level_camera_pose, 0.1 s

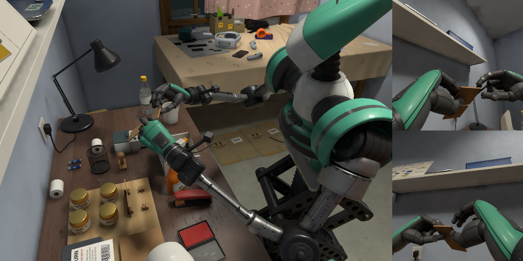R -117 452 756, -47 25 -84, -60 -79 10, 13, tips 15 33 124, 24 61 125, 7 61 125, -10 40 65, -21 39 59. L -143 470 696, -42 27 87, 59 81 3, 0, tips 15 -38 123, 23 -51 125, 6 -51 125, -10 -43 56, -22 -42 51. Base. Camera 821, 0 58 81, 100 0 0
R471613439453525416440421510013t500500500i500500500m500500500r500500500l500500500 L464618424458527587559581503000t500500500i500500500m500500500r500500500l500500500 B500500500

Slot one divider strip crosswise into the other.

R475617449447527419445417509013l501500500 L463620421461529587558582499000t502485494i498509496m499506497l501500500
